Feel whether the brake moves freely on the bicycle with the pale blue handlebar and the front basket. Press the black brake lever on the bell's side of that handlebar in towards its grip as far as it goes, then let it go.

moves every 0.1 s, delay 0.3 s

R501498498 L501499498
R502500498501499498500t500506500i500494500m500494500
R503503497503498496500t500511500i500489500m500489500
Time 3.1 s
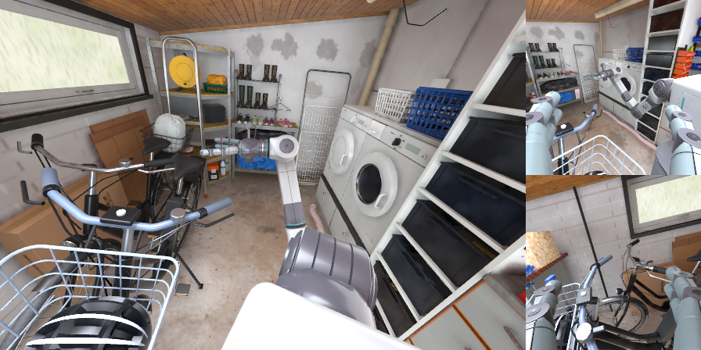C530 R465557383400507502503517599126t500425646i512574647m488574647e544629333 L405530257566507575575504434126t500575645i512426647m488426647e404604178

R505506496506497493500t500505502i500497501m500497501
R506509494508496490500t500515504i500489503m500489503
R507511494510495487500t500501499i500497499m500497499
R508513493511494485500t500499498i500499499m500499499
R508513493511494485500t500496497i500501498m500501498
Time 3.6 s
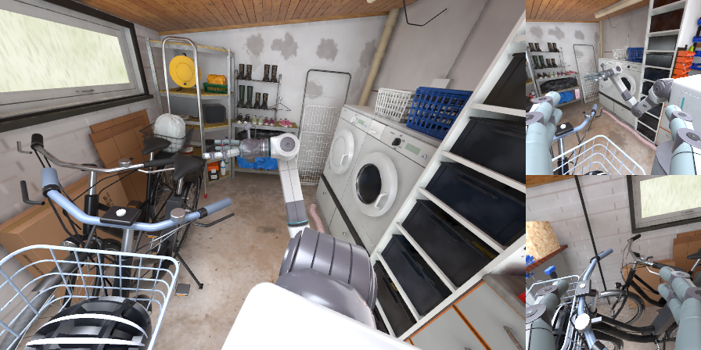C530 R466559383401514500501511599117t500433647i512567648m488567648e546628334 L405530257566507575575503434126t500575645i512426647m488426647e404604178

R508513493511494485500t500504500i500497500m500497500
R507513493511493485500t500519502i500485502m500485502
R507514493512493485500t500505500i500498500m500498500
R507514493512494485500t500495499i500504499m500504499
R507514493511494485500
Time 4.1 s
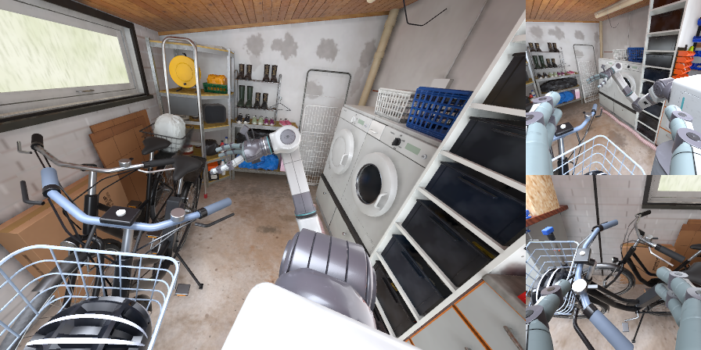C530 R470567380408540495491493599105t500438646i512561647m488561647e554621338 L405530257566507575575503434126t500575645i512426647m488426647e404604178

R507514493511494484500
R507515494511494484500t500498499e520480507
R506515494511494485500e522478506
R506515494511494485500e520478506
R505515494511494485500e520476505
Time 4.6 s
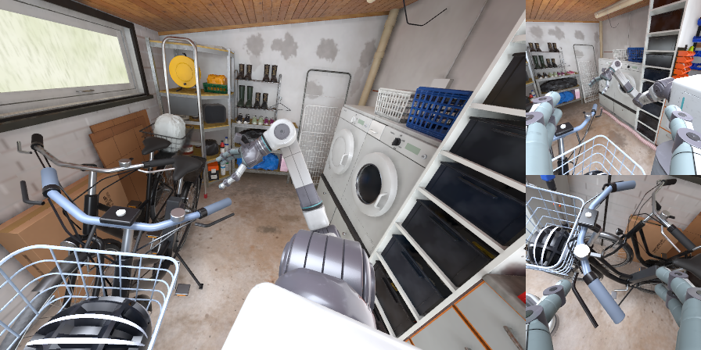C530 R473576377423564496476477594107t500437646i512561647m488561647e561614342 L405530257566507575575503434126t500575645i512426647m488426647e404604178

R505515494511494485500e517477505
R504515494511493485500
R504516494511494485500e508481507
R503516495512494485500e512476507
R503517496512494485500e510476507
